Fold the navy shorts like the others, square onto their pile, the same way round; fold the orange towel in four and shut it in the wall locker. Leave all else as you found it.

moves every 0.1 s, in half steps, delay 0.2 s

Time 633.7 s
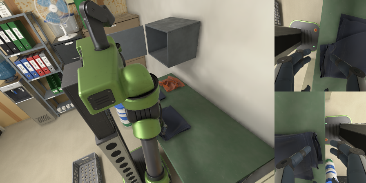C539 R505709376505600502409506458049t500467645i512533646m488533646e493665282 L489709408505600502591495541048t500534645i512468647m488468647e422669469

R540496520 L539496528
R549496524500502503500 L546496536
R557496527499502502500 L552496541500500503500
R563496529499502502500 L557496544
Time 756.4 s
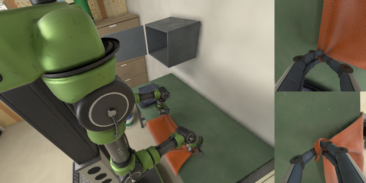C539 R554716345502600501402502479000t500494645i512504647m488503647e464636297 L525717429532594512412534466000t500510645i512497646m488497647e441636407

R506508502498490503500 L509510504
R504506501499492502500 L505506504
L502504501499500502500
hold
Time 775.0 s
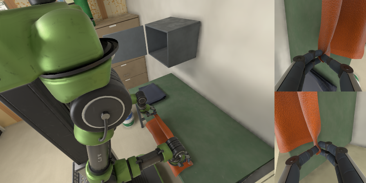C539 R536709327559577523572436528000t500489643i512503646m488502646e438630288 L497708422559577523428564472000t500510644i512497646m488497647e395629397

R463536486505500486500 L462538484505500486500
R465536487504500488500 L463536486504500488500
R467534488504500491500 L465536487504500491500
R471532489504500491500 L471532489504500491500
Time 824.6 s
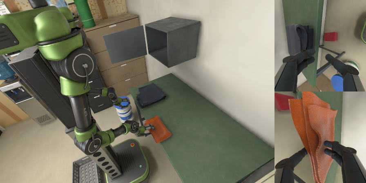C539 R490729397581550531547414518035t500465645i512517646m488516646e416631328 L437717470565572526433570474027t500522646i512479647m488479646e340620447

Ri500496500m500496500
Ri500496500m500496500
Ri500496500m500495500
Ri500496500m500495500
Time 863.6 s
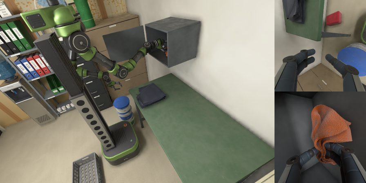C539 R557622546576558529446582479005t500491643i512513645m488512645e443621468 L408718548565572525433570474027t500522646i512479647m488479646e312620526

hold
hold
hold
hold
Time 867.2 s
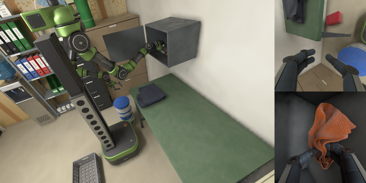C539 R555626542576562519451574454004t500491642i512513645m488512645e442622466 L408717548565572525433570474027t500522646i512479647m488479646e312620526

R464510528513504517500
R468510524513506517500
R470510518513506517500
R469510515513508517500
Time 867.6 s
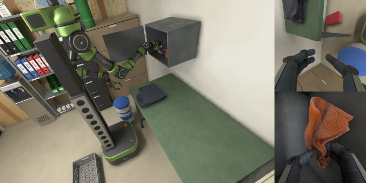C539 R549629548571567522444573461004t500492642i512513645m488512645e440622468 L408718548565572525433570474027t500522646i512479647m488479646e312620526

R472510512511508515500m500484493
R475508507509508514500
R482506504508508513500
R486504502506506509500
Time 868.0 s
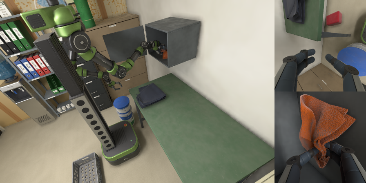C539 R544631551565572524434569469004t500492642i512513645m488513645e439621470 L408718548565572525433570474027t500522646i512479647m488479646e312620526

R490502500
hold
R497498498502500501500
hold
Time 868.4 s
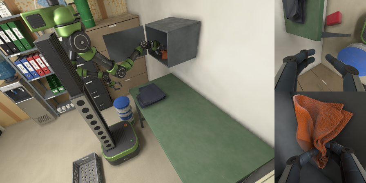C539 R542632551563574524431567473004t500492642i512513645m488513645e439621470 L408718548565572525433570474027t500522646i512479647m488479646e312620526

hold
hold
R499498494
R500498490
R501500481
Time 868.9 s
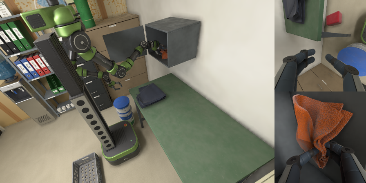C539 R542632551562574524431567473004t500492642i512513645m488513645e439621470 L408718548565572525433570474027t500522646i512479647m488479646e312620526

R502500477499500502500
R504500474
R504498474
R502498477
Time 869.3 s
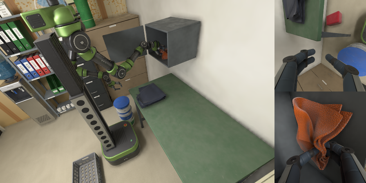C539 R543632549562575524431566473004t500492642i512513645m488513645e439622469 L408718548565572525433570474027t500522646i512479647m488479646e312620526

R501498481500500503500
hold
hold
hold
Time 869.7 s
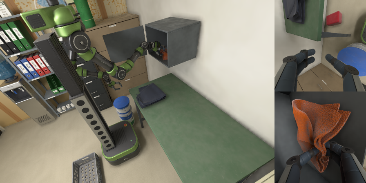C539 R544632545561576524430566472004t500492642i512513645m488513645e439623467 L408717548565572525433570474027t500522646i512479647m488479646e312620526

hold
Rt500482503
Rt500480504
Rt500479504
Rt500480501
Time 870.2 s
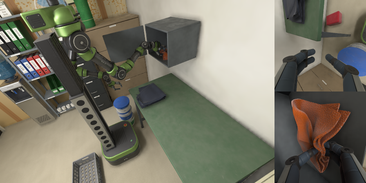C539 R544632545561576524430565472008t500484644i512509644m488508644e439623467 L408718548565572525433570474027t500522646i512479647m488479646e312620526

hold
hold
hold
hold
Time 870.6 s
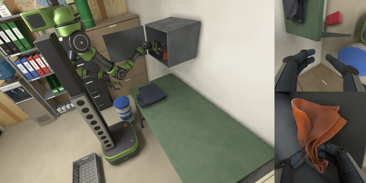C539 R544632545561576524430565472021t500460646i512497638m488497639e439623467 L408718548565572525433570474027t500522646i512479647m488479646e312620526

Rt500499500
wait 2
Rt500481500i500517508m500517508
Rt500489502
Rt500491502i500516506m500516506
Rt500493501i500510502m500510502
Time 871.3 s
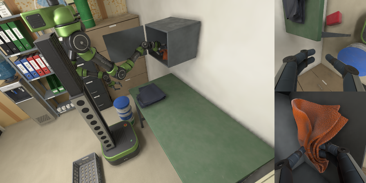C539 R544632545561576524430565472045t500446647i512508644m488508645e439623467 L408718548565572525433570474027t500522646i512479647m488479646e312620526

Rt500491501
Rt500490500
Rt500490499
Rt500489497
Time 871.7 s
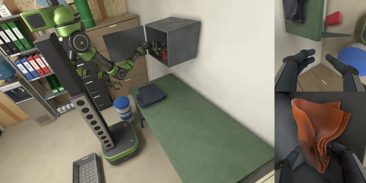C539 R544632545561576524430565472064t500437648i512517646m488518647e439623467 L408718548565572525433570474027t500522646i512479647m488479646e312620526

Rt500491498
hold
hold
hold
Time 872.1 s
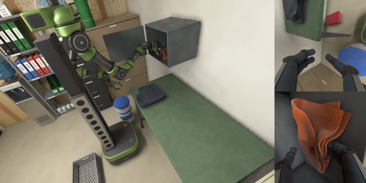C539 R544632545561576524430565472076t500425646i512518646m488518647e439623467 L408718548565572525433570474027t500522646i512479647m488479646e312620526

R490498493
R479498487
R463498480
R452498475499500502500
R444496471
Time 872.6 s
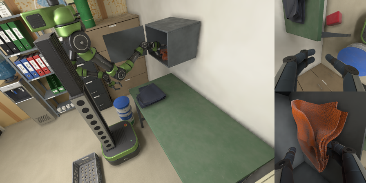C539 R542632545561576524430565472076t500425646i512518646m488518647e438623467 L409718548565572525433570474027t500522646i512479647m488479646e312620526

R444496471
R452498475
R464498481
R478498489
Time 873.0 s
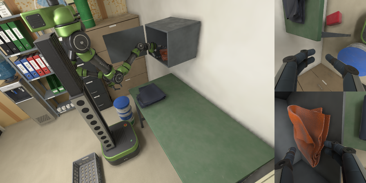C539 R532631540560576524429565472076t500425646i512518646m488518647e431628461 L408717548565572525433570474027t500522646i512479647m488479646e312620526

R489498495
hold
hold
hold
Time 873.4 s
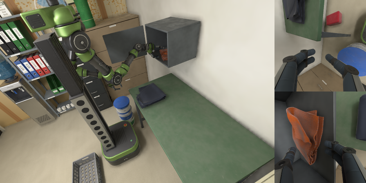C539 R530632539560576524429565472076t500425646i512518646m488518647e429629460 L408718548565572525433570474027t500522646i512479647m488479646e312620526

R498488493
R497476488
R497462480
R499450474
R502444470501500498500
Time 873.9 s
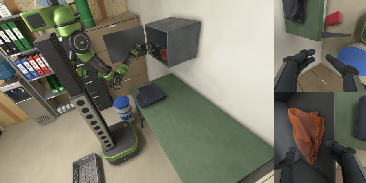C539 R529629538560576524429565472076t500425646i512518646m488518647e429629460 L409718548565572525433570474027t500522646i512479647m488479646e312620526

R508442466
R513448462501500496500
R518452461
R526458462502500494500
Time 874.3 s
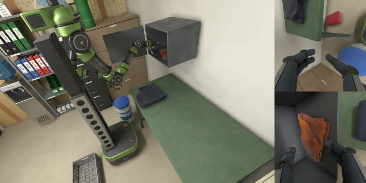C539 R530621533561576524429565472076t500425646i512518646m488518647e430629459 L408718548565572525433570474027t500522646i512479647m488479646e312620526

R531460461
R534468463504500495500
R538472466504502495500
R533480472
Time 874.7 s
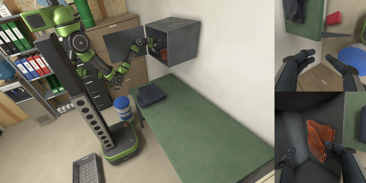C539 R535614527563574524431567473076t500425646i512518646m488518647e433628458 L408718548565572525433570474027t500522646i512479647m488479646e312620526

R527486477501500496500
hold
R506496492
hold
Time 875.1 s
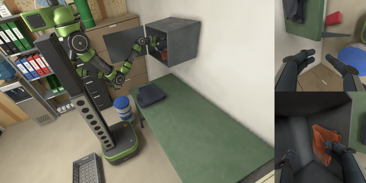C539 R541611522564572525433569474076t500425646i512518646m488518647e436628458 L409718548565572525433570474027t500522646i512479647m488479646e312620526

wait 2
Rt500501500
Rt500516506i500498502m500498502
R497498498t500549510i500496506m500496506
Rt500579502i500494507m500493508
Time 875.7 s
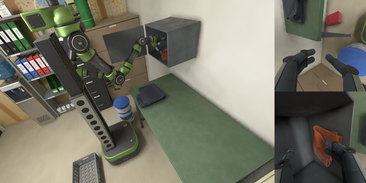C539 R541610522565572525433569474076t500425646i512518646m488518647e436628457 L409717548565572525433570474027t500522646i512479647m488479646e312620526

Rt500594480i500493506m500496507
Rt500571474i500493503m500493502
Rm500495500
Rt500518489i500496500m500493499
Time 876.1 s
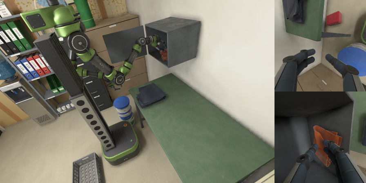C539 R541610522565572525433569474000t500501652i512515654m488516655e436628457 L409718548565572525433570474027t500522646i512479647m488479646e312620526

Rt500509494i500487495m500484495
Rt500500497i500483484m500482484
Rt500487500i500486466m500485466
Rt500482500i500491457m500494457
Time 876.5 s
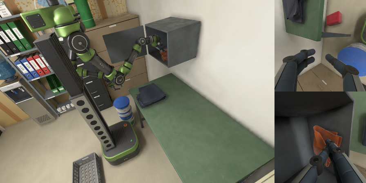C539 R541610522565572525433569474000t500520644i512521657m488521657e436628457 L409718548565572525433570474027t500522646i512479647m488479646e312620526

Ri500498465m500498465
Rt500483506i500502479m500503479
Rt500482510i500500489m500501489
Ri500501492m500500492
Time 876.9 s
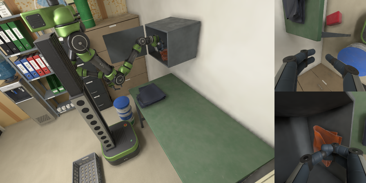C539 R541610522565572525433569474000t500524629i512513622m488513622e436628457 L409718548565572525433570474027t500522646i512479647m488479646e312620526

R498498499t500479514m500500493
R501498508t500478515
R507498520t500478516m500501494
R514500538499500502500t500479516i500501494m500501494
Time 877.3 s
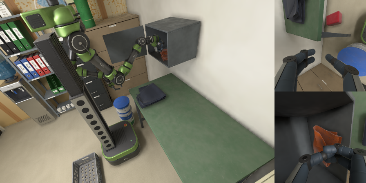C539 R541610522565572525433569474000t500525625i512514619m488514619e436628457 L409718548565572525433570474027t500522646i512479647m488479646e312620526

R521502550t500478516i500502494
R525504561499500504500m500502494
R527506564t500478517i500502494
R528508567499500504500t500477517i500502494
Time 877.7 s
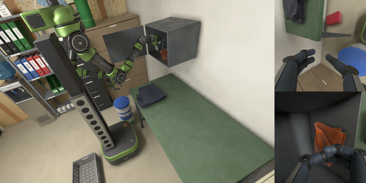C539 R544611529564573525433569473000t500525625i512514618m488514618e439625461 L408717548565572525433570474027t500522646i512479647m488479646e312620526

R527510564i500502494m500502494
R528510560499500504500t500476518
R527512557499500504500
R528512553498500506500t500475518
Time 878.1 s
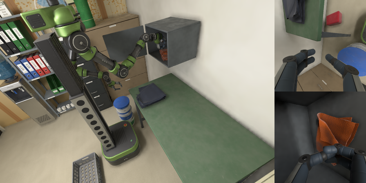C539 R550613542562575524431567473000t500525624i512514618m488515618e445619470 L409718548565572525433570474027t500522646i512479647m488479646e312620526

R527514552i500502494
R525518548498500506500
R524522545498500506500t500475519
R522522538498500506500
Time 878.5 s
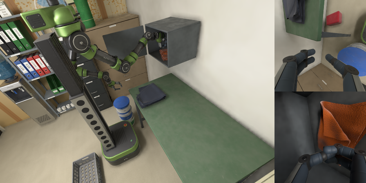C539 R554615550560577523429564472000t500525624i512514617m488515617e449614475 L408717548565572525433570474027t500522646i512479647m488479646e312620526

R521520533498500506500
R515516523
R510512517499500504500
R504508508
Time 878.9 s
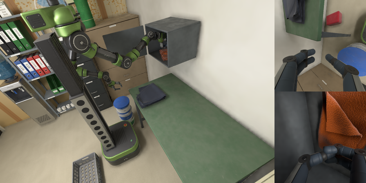C539 R559620557557579522426561471000t500525624i512514617m488515617e454606481 L408718548565572525433570474027t500522646i512479647m488479646e312620526

hold
hold
hold
hold
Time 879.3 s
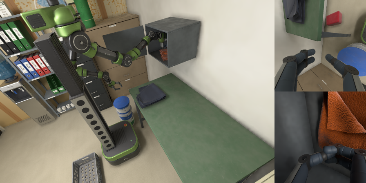C539 R559621559556580522425560471000t500525624i512514617m488515617e455604482 L408718548565572525433570474027t500522646i512479647m488479646e312620526

Rm500502494
hold
Ri500502494
R498500496
R498502493499500502500
R495506489498500503500
R496508485498500506500t500475520
R495510484498500506500
R494510481498500506500
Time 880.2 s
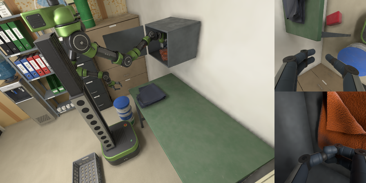C539 R559622558555581521425559471000t500525624i512515617m488515617e455605481 L408718548565572525433570474027t500522646i512479647m488479646e312620526

R494512481498500506500
R493512480497500508500
R493510482497500508500
R495510484
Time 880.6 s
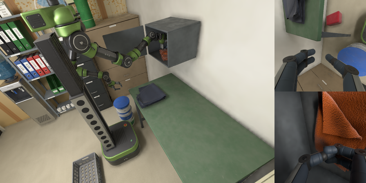C539 R558624556552583520423556470000t500525624i512515617m488515617e455606480 L408718548565572525433570474027t500522646i512479647m488479646e312620526

R496508485498500506500
R497508488
hold
hold
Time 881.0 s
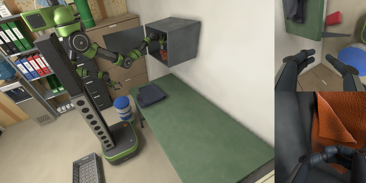C539 R558626553549585519420552469000t500525624i512515617m488515617e455606479 L408718548565572525433570474027t500522646i512479647m488479646e312620526

hold
Rt500475520
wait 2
Rt500476517i500501494m500501494
Ri500500494m500500494
Ri500499494m500499494
Rt500477517
Rm500499495
Ri500499495
Rm500499495
hold
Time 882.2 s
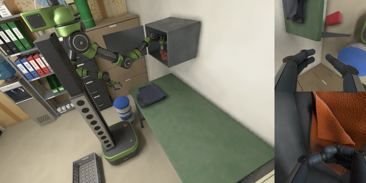C539 R558626552548586519420552469000t500524623i512513617m488513617e455607479 L408718548565572525433570474027t500522646i512479647m488479646e312620526

hold
R498492496501500496500
R498486496502500494500i500499494m500499495
R495478496504500488500t500479517
R497472498506500485500
R495474496506500485500i500499494
R497478498507500488500
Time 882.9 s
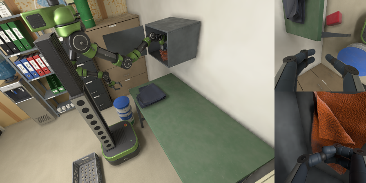C539 R557624552552583520422555470000t500523624i512513618m488513618e453608478 L408718548565572525433570474027t500522646i512479647m488479646e312620526

R497486498503500492500
hold
hold
hold
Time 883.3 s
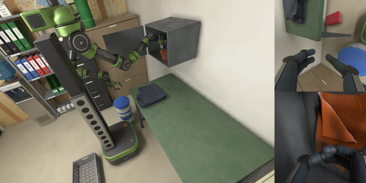C539 R557621552557579522426561471000t500523624i512512618m488513618e452610477 L408717548565572525433570474027t500522646i512479647m488479646e312620526

Rt500488510i500493502m500493502
Rt500479517m500494503
Rt500480515i500501505m500501505
Rt500480513i500506506m500506506
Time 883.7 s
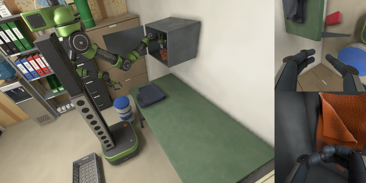C539 R557621552557579522426561471000t500520626i512510620m488510620e452610477 L409718548565572525433570474027t500522646i512479647m488479646e312620526

Rt500481512i500509507m500509506
Rt500481512m500509506
Rt500480512i500510506m500510506
Ri500510506m500510506
Ri500511506m500511506
Ri500511507m500511507
Rt500481511i500512507
Rt500481511m500512507
Rt500481510i500513507m500513507
Rt500481510
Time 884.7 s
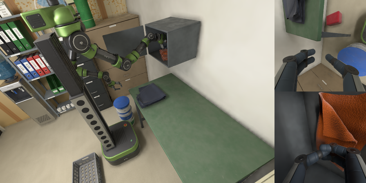C539 R557621552557579522426561471000t500514632i512506628m488506628e452610477 L408718548565572525433570474027t500522646i512479647m488479646e312620526

R496496495501500498500i500514507m500514507
R492490494502500494500t500481510
R484484491504500491500
R477476491505500486500
R472472487507500483500t500481510
R471468486506500482500
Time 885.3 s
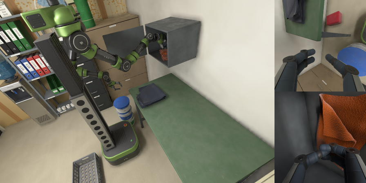C539 R556619552561576523429565473000t500514632i512506628m488506628e450612476 L409718548565572525433570474027t500522646i512479647m488479646e312620526

R472472487507500483500
R478476489505500486500
R486484492504500491500
R492490494
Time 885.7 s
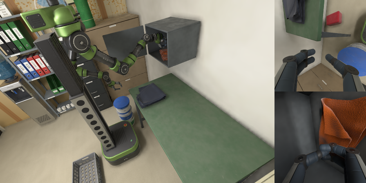C539 R552614550567570526435572475000t500514632i512506628m488506628e446616474 L408717548565572525433570474027t500522646i512479647m488479646e312620526

hold
hold
hold
Rt500484509i500509505m500509505
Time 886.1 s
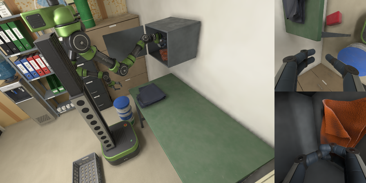C539 R551613550569567527437574476000t500513632i512506628m488506628e444618472 L409718548565572525433570474027t500522646i512479647m488479646e312620526

Rt500473514i500516509m500516509
Rt500451519i500535519m500535519
Rt500429518i500551522m500551522
Rt500415512i500562516m500562516
Rt500446496i500544501m500544501
Rt500473493
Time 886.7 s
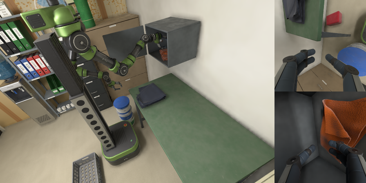C539 R551613550569567527437574476061t500463652i512541649m488542650e444618472 L408717548565572525433570474027t500522646i512479647m488479646e312620526

Ri500511497m500511497
hold
Rt500501499m500504497
Rt500503500i500500499m500495501
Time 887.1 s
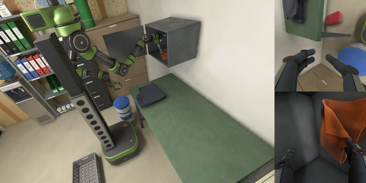C539 R551613550569567527437574476126t500425646i512574647m488574647e444618472 L408718548565572525433570474027t500522646i512479647m488479646e312620526

Rt500508501m500480506
Rt500511502m500480506
Rt500511501m500481504
Rt500511501i500500501m500488502
